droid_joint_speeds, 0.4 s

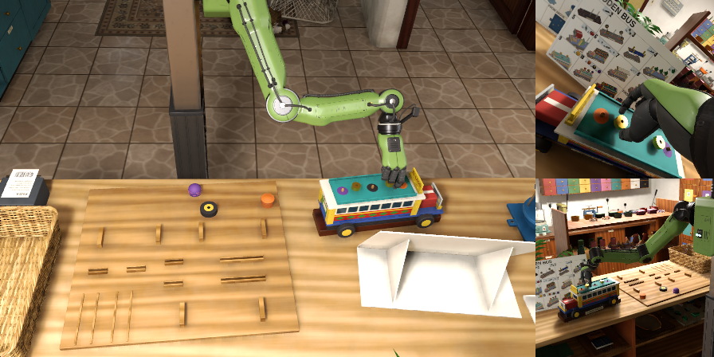R joints 17 39 84 -96 79, 472 -526 170, 0 -1 -100, 2 -100 1, 13, tips 7 28 125, 24 68 125, 6 44 70, -10 42 62. Torso joints 880. Base. Camera 1 -1477 1172, 9 69 -72, 100 -8 4

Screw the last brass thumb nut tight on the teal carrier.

[0.00, 0.00, 0.00, 0.00, 0.00, 1.00, 0.021, 0.036, -0.001, -0.013, -0.036, -0.007, 0.000, 0.000, 0.000, 0.000, 0.000, 0.000, 0.000, 0.000, 0.000, 0.000]
